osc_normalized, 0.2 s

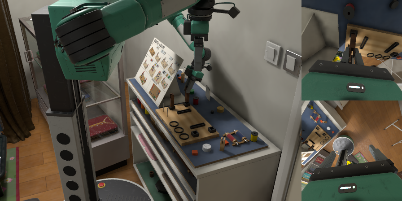R 467 -305 559, 0 0 -100, 0 -100 0, 110. L 422 327 130, -35 -20 -92, 49 -87 1, 17. Base. Camera 460 -1191 911, -13 86 -49, 99 14 -2

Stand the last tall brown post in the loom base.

[0.000, 0.000, 0.000, 0.000, 0.000, 0.000, -1.00, -0.001, -0.007, -0.025, 0.010, 0.009, 0.000, 0.83, 0.000, 0.000, 0.000]
